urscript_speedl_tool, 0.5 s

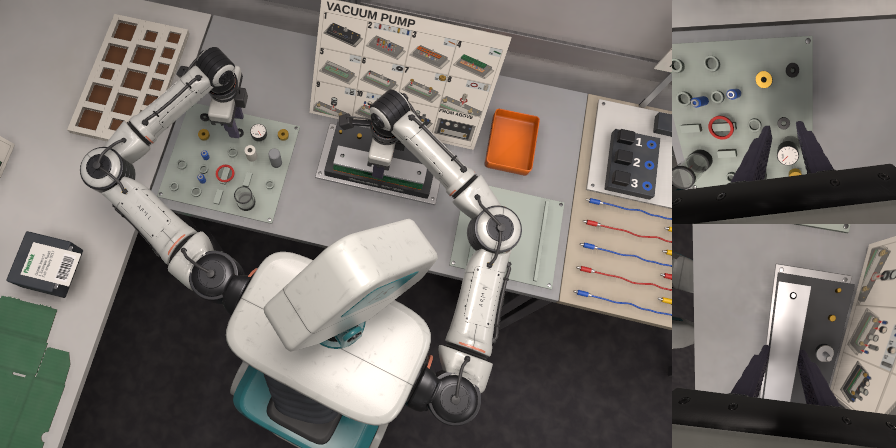R 96 1325 556, 0 100 0, 24 0 97, 45. L -249 1362 674, 0 100 0, 15 0 99, 40. Base. Camera 2267, 0 96 29, 100 1 0

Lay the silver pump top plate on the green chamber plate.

speedl(in_tool([0.000, 0.000, 0.032, 0.00, 0.00, 0.00]), a=5) # right
rq_move(185) # right
speedl(in_tool([0.000, 0.000, 0.000, 0.00, 0.00, 0.00]), a=5) # left
rq_move(175) # left
set_base([0.000, 0.000, 0.000])
